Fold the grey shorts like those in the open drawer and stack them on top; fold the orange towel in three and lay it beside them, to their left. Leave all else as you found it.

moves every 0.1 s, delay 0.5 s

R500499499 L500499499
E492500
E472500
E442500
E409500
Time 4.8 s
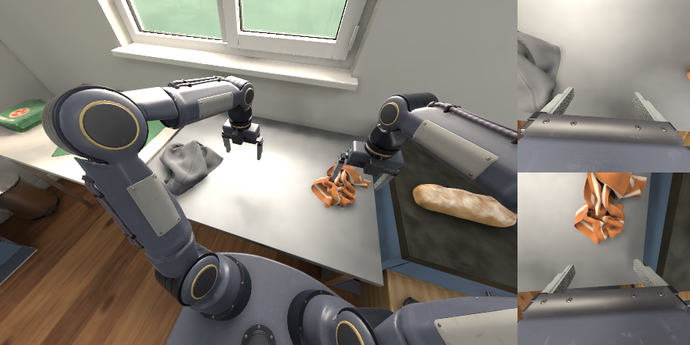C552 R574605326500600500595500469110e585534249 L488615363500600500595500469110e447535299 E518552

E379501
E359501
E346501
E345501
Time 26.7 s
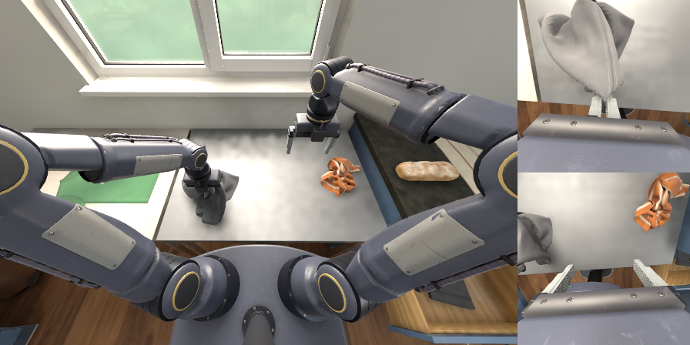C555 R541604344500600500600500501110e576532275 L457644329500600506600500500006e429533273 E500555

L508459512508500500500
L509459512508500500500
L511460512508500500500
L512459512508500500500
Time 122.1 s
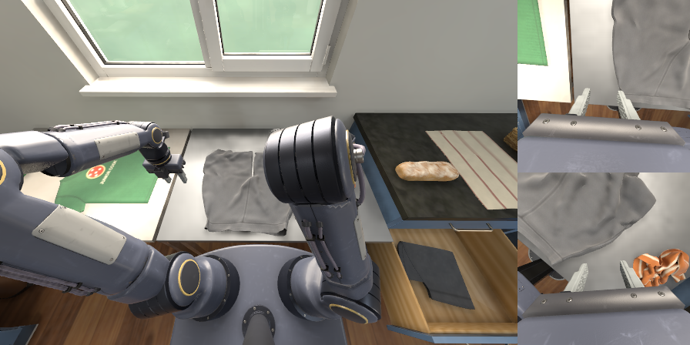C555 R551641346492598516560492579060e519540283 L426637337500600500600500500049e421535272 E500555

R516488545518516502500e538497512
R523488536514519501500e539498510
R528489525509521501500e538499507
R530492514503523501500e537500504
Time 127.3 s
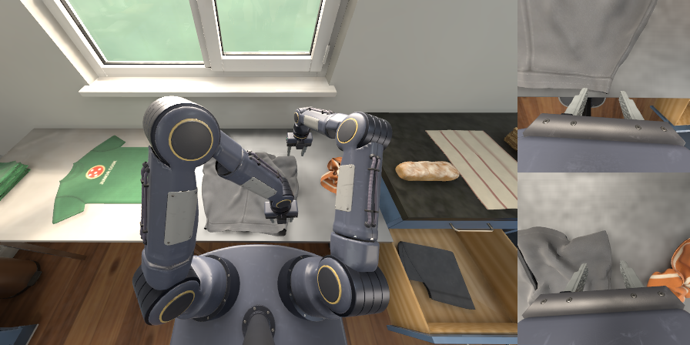C555 R548667395500600500600500500060e564571328 L525666310514599500599486500058e473544300 E500555

hold
hold
R500515506 L501515497500500504500
R500530512 L504530494500500508500
R501535511 L505534495501500510500
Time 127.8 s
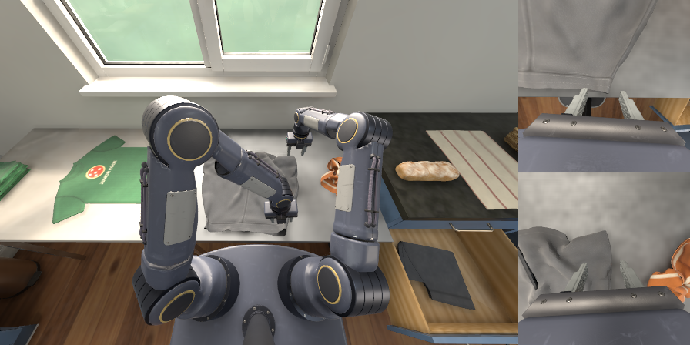C555 R548667395500600500600500500060e564571328 L525666310514599500599486500058e473544300 E500555

R500527508 L503528496501500509500
R499521503 L501522496
R499517500 L499517498
R499513499 L499514500
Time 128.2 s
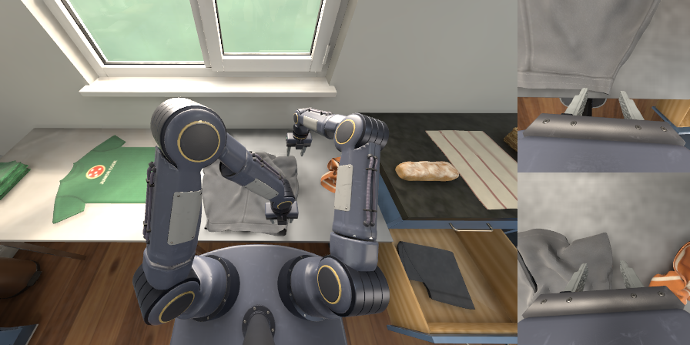C555 R548671397500600500600500500060e564572329 L526670309510599500599490500058e476545301 E500555

R499512499 L499512499500500500500
R500508499 L500508499
R499505499
R499503499 L499501499
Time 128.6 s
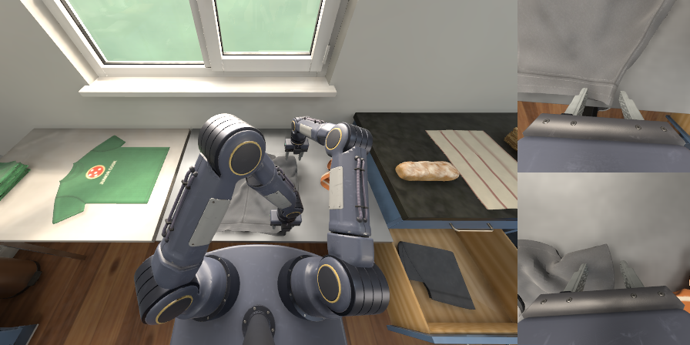C555 R548682400500600500600500500060e562583334 L527682308500600500600500500058e491553301 E500555

hold
R499502499500500500500
hold
R499502498500500500493 L499499499500500500494
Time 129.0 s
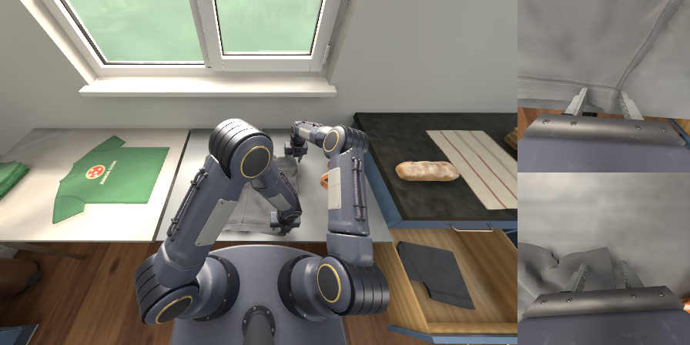C555 R548687400500600500600500500060e562586335 L527686308500600500600500500058e494557302 E500555

hold
hold
hold
R500502498
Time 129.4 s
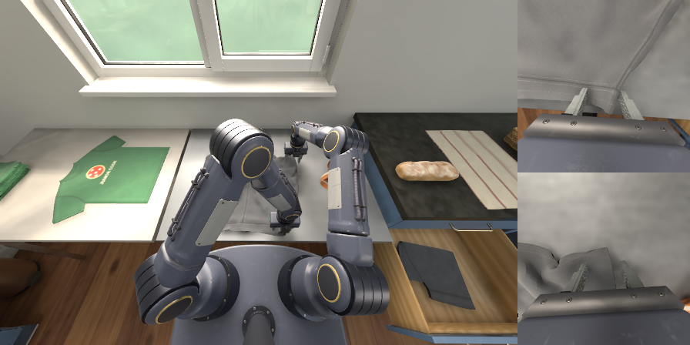C555 R548687401499600500600501500060e562587335 L527687308500600500600500500058e495557303 E500555

hold
R500502498499500499492 L500500500500500500490
L500500500500500500490
hold
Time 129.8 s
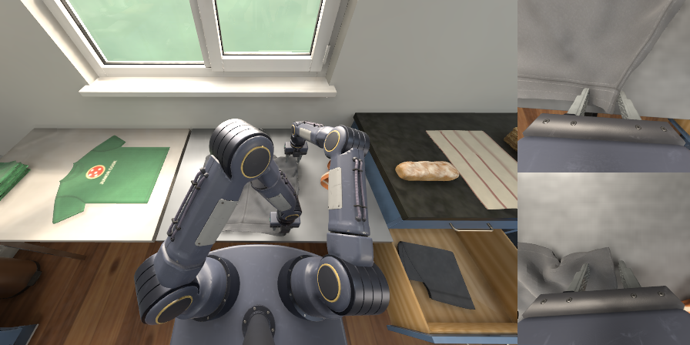C555 R548687401499600501600501500053e563586335 L527687308500600500600500500052e495557303 E500555

L499499499
R500502498500500499491 L499499499500500500494
hold
R501502498
hold
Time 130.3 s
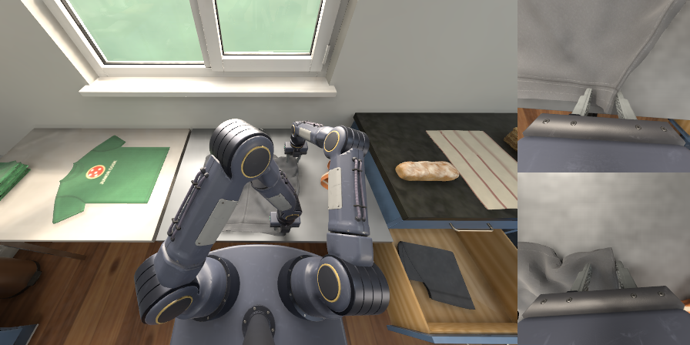C555 R548687401499600500600501500045e562587335 L527687308500600500600500500042e495557303 E500555

R501502498500500499493 L500500499500500500492
hold
hold
hold
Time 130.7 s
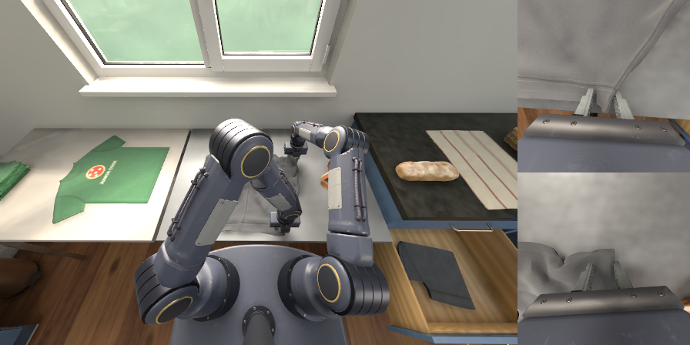C555 R548687401499600501600501500036e562587335 L527686308500600500600500500036e495557303 E500555

R500502498499500499492 L499499499500500499493
hold
hold
hold
R500502498500500499492 L500500500501500500492
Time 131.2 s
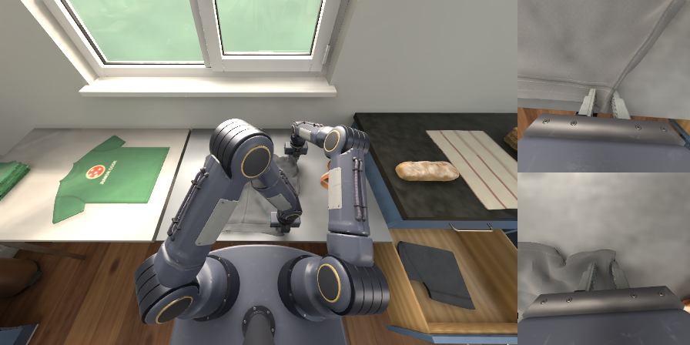C555 R548687401499600501600501500029e562586335 L527687308500600500600500500029e495557303 E500555

hold
hold
hold
R500502498499500500494 L499500499500500500494
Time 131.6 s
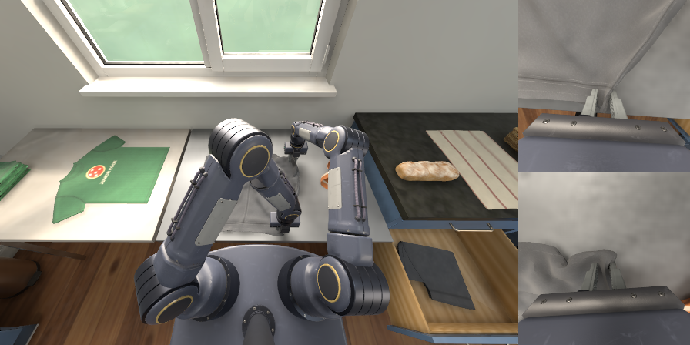C555 R548687401499600500600501500021e562587335 L527686308500600500600500500022e494557303 E500555

hold
hold
hold
hold
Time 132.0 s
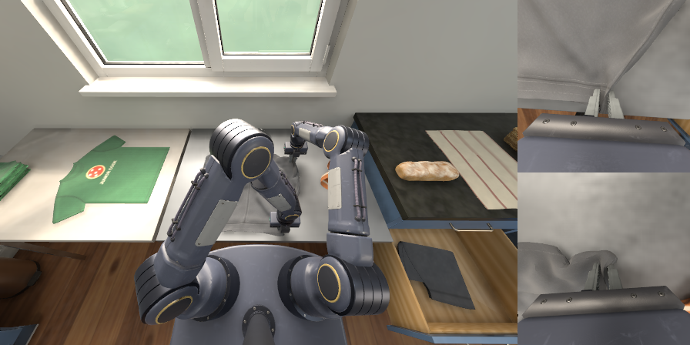C555 R548687401500600501600500500014e562586335 L527687308500600501600500500014e495557302 E500555

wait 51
R495490498 L497490499
R490478498 L495480500
R487471499500499500495 L494476500500500500500
R486471499 L493477500
R485473500500500500500 L492480500e480488500
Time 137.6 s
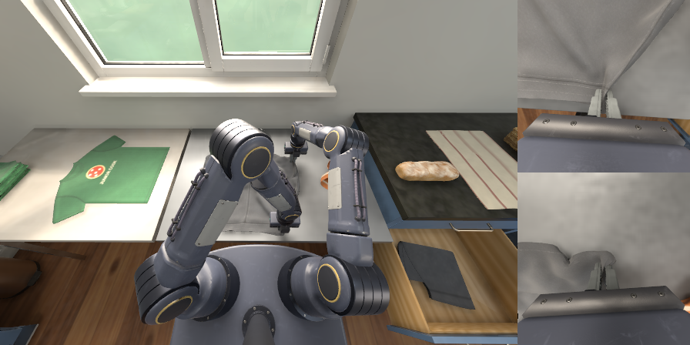C555 R548687401500600500600500500007e562587335 L527687308500600500600500500008e495557302 E500555

R485474501 L492481500
R483475501502500500500 L492483500500500498500
R482476501503500500500 L491484500500500496500
R482477501503500500500 L491485500500500496500
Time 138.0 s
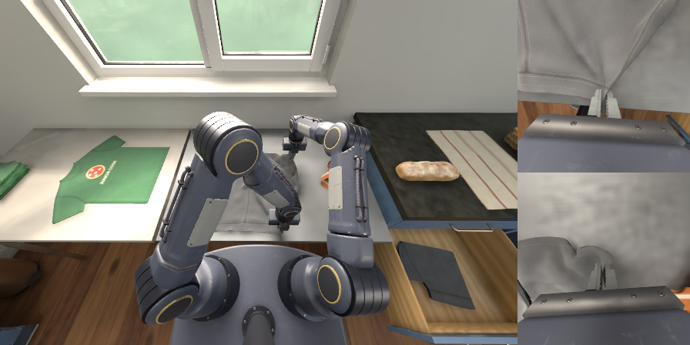C555 R545678400500600500600500501006e561582333 L525679308500600500600500500008e490552301 E500555

R481478501504500500500 L490486500500500496500
R479478501504500500500 L490487500500500495500
R478479501504500500500 L490487500500500495500
R476480502504500500500 L489488501500500495500
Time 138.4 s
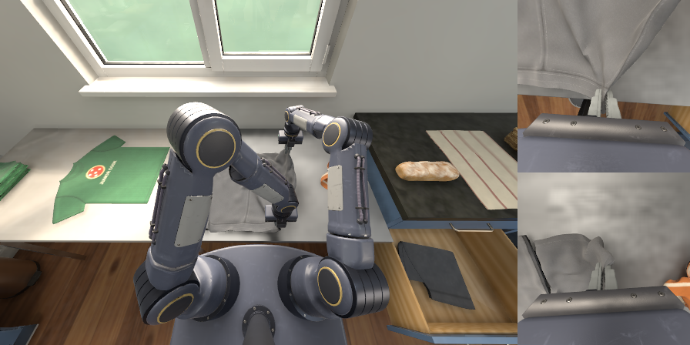C555 R538667401499600502600501501004e558576331 L522671308502600500600498500008e481547300 E500555

R475481502504500500500 L488489501500500495500
R474482502504500500500 L487491501500500496500
R476483501504500500500 L488492500500500496500
R484489500 L492495500
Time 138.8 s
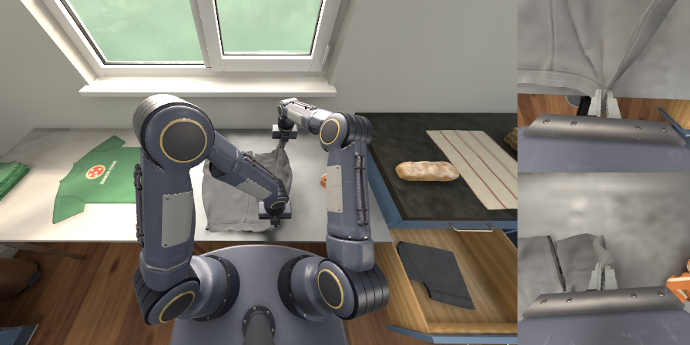C555 R530658402499600507600501501004e554571329 L518665309509600500600491500008e471542298 E500555

hold
hold
hold
R500499499
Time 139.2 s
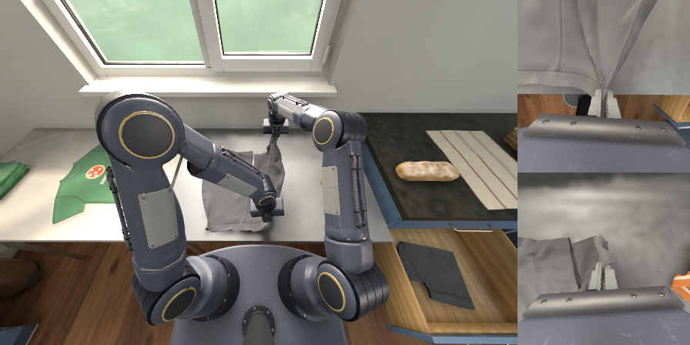C555 R521651403499599512600500501004e548567327 L514661310515599501599485500008e461539297 E500555

hold
hold
hold
hold
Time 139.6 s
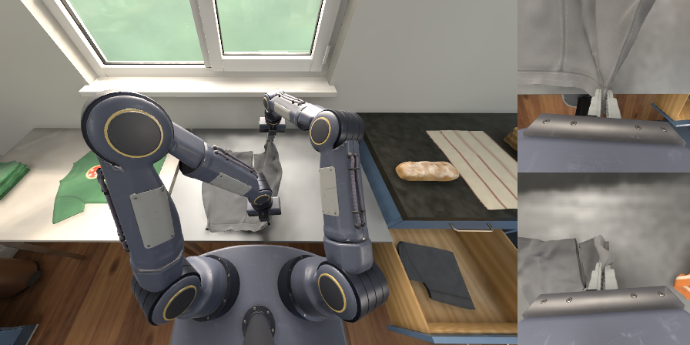C555 R516649403499599514600501501004e546567326 L512660310517599500599483500008e458539296 E500555

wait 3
B500507500
B500521500
B500536499
B500548499
B500556499
B500557499
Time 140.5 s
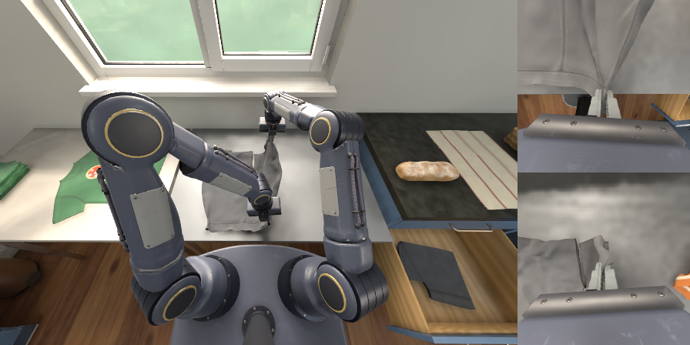C555 R516649403499599514600501501004e546567326 L512660310517599500599483500008e458539297 E500555

B500555499
B500545500
B500535500
B500520500
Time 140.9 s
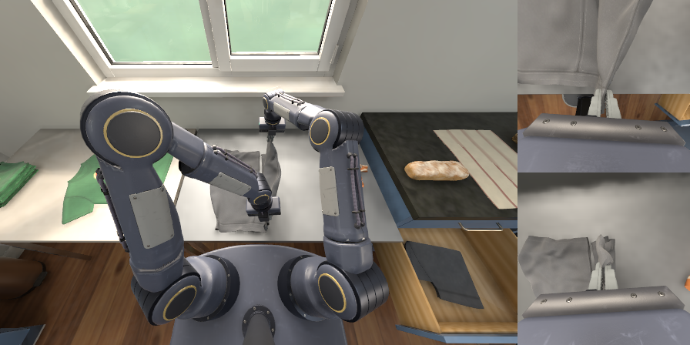C555 R516649403499599514600501501004e545567326 L511660310517599500599483500008e457539296 E500555

hold
hold
hold
hold
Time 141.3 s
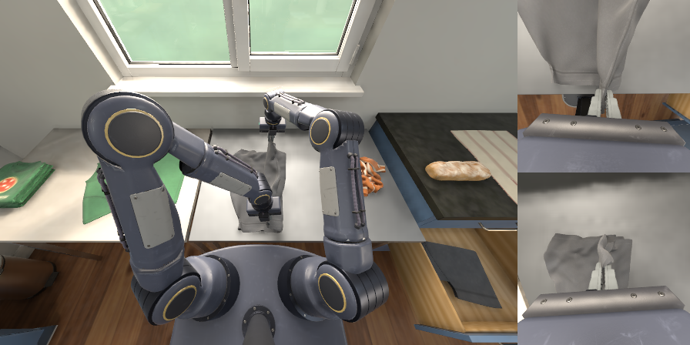C555 R517649403500599514600500501004e547567326 L512660310517598500598483500008e459539297 E500555

hold
hold
hold
hold
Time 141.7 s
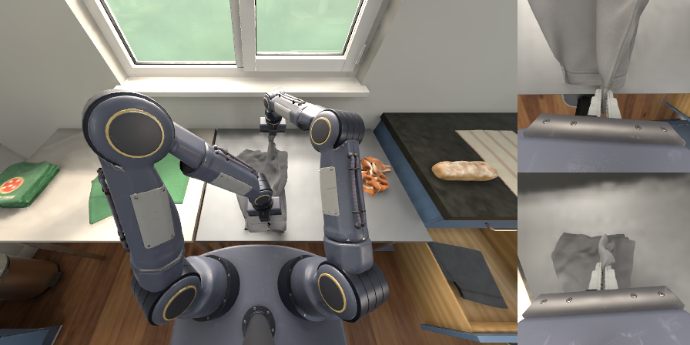C555 R517649403500599514600500501004e547567326 L512660310517598500598483500008e459539297 E500555

hold
hold
hold
hold
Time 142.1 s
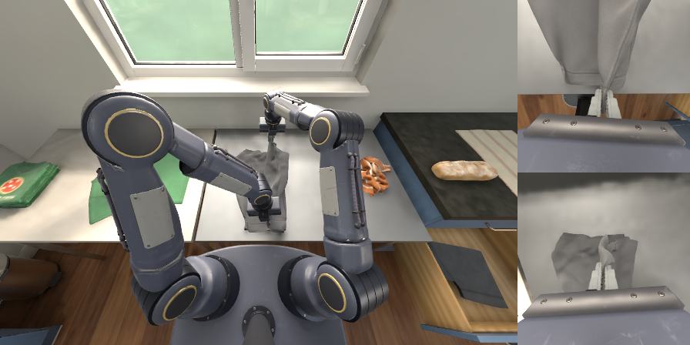C555 R516649403499599514600500501004e546567326 L512660310517599500599483500008e458539297 E500555

hold
hold
hold
hold
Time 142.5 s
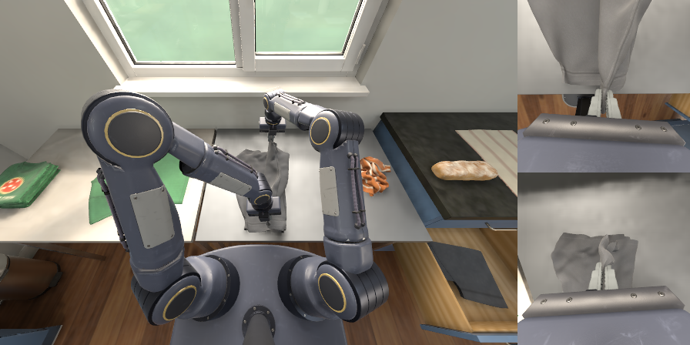C555 R516649403499599514600501501004e546567326 L512660310517599500599483500008e458539297 E500555

R488503501502500500500 L493503500500500498500
R475507502504500500500 L486506501500500496500
R470510503505500499500 L482508501500500495500
R472510503505500500500 L484509501500500495500
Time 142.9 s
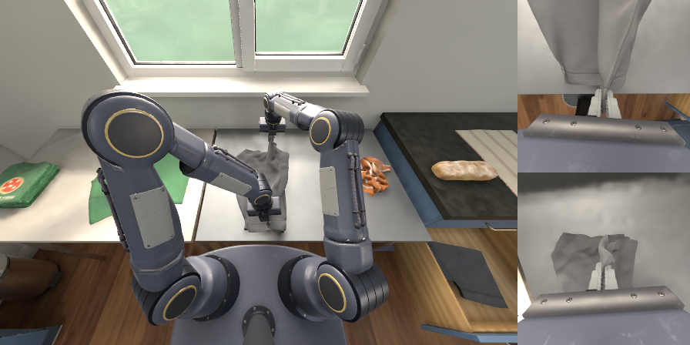C555 R516649403499599514600501501004e546567326 L512660310517599500599483500008e458539297 E500555

R473512503505500500500 L485510501500500496500
R474514503505500500500 L486511500500500496500
R475515501506500500500 L488511500500500495500
R477516501506500500500 L489511499500500495500
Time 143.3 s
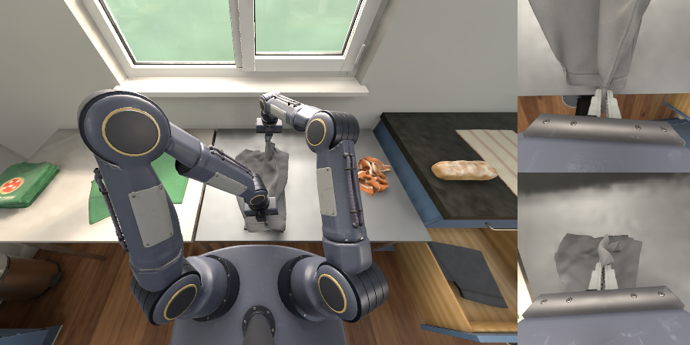C555 R511651404499599516600501501004e543568326 L509662310520598500598480500008e455539297 E500555

R478517500505500499500 L490511499500499495495
R480518500504500498500 L490513499500500495500
R481520500504500497500 L491514499500500494500
R481523500504500497500 L492514499500500494500
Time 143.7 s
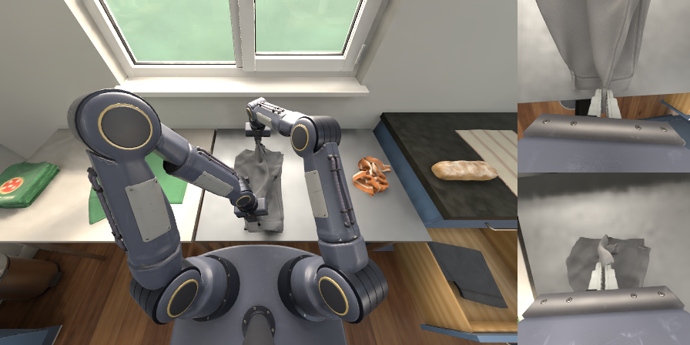C555 R501655405500597522600500501004e535572327 L503665311526597500597474500008e450541301 E500555

R481526499504500497500 L493515499500500494500
R483526500504499497500 L494516499500500494500
R485528500504499497500 L494517498500500494500
R487526500503500498500 L495515498500500495500
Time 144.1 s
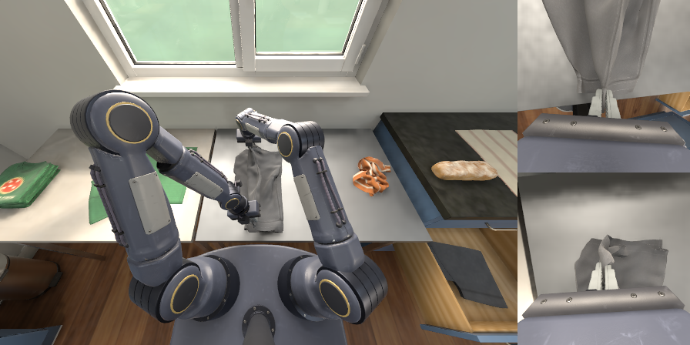C555 R490664406501595530600498501004e527576327 L498671311534594500594466501006e446545306 E500555

R491517499502500499500 L498509498
L500503499501500499500
hold
L501500499500500500500
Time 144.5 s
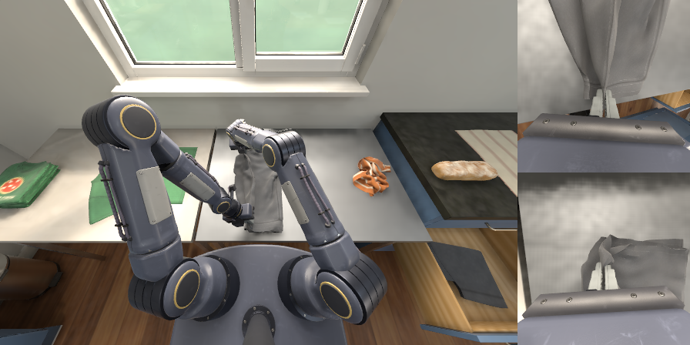C555 R482675406506594535600494501004e518585327 L495678311543591500590457501004e440553313 E500555

hold
hold
hold
hold
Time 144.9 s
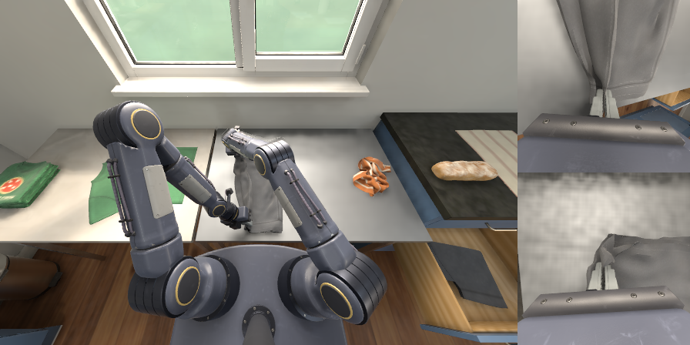C555 R478683406508592538600492501004e513592326 L493683311547588501588453500003e438558318 E500555

hold
R502500499 L502500499
hold
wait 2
R500499499500500500531 L501499499500500500531
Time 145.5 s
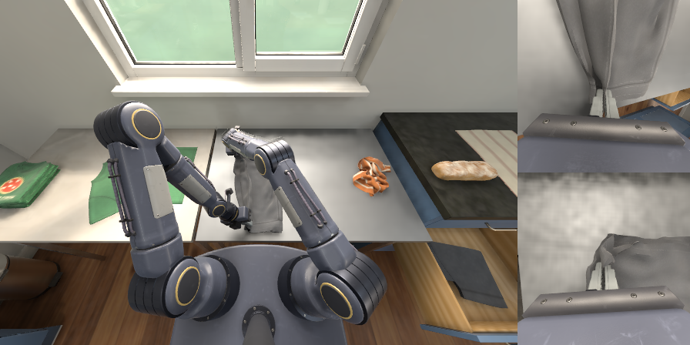C555 R478683406507592538600492501004e513592326 L493683311547588500588453501003e438558318 E500555

hold
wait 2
L500500499
R501499499
hold
